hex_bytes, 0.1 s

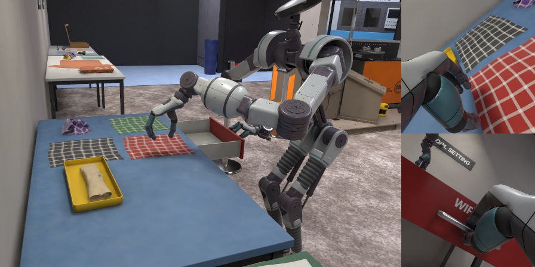R 206 689 1925, -79 53 -31, -50 -85 -20, 0, tips 20 51 151, 28 64 153, 7 61 152. L -145 488 1384, -2 100 -3, 94 3 33, 56, tips 21 -20 153, 30 -96 155, 6 -96 154. Base. Camera 1433, 1 33 94, 100 -4 0

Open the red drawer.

7FF7FC7FA800800800FFF80080080080080080080080080080080080080080080086B800800800800800800800800800800800800
